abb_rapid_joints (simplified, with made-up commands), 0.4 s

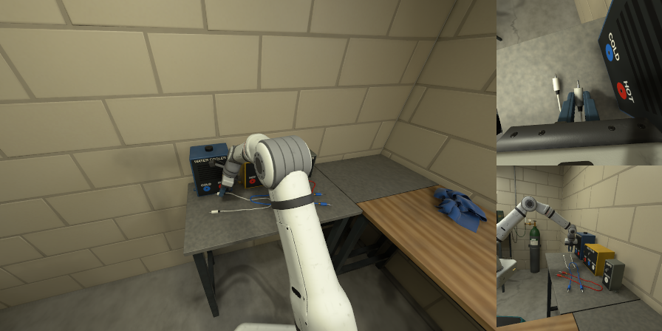R joints -22 35 86 26 54 -88, 610 305 940, -2 38 -93, 100 8 1, 14. Torso joints 436. Base. Camera 12 154 1488, 84 3 -54, 4 -100 0
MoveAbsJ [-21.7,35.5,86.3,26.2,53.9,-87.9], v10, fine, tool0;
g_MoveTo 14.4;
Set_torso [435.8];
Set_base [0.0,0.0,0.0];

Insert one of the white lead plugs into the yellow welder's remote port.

MoveAbsJ [-13.2,28.7,90.4,24.4,52.7,-75.9], v300, fine, tool0;
g_MoveTo 0.2;
Set_base [0.1,0.0,0.0];
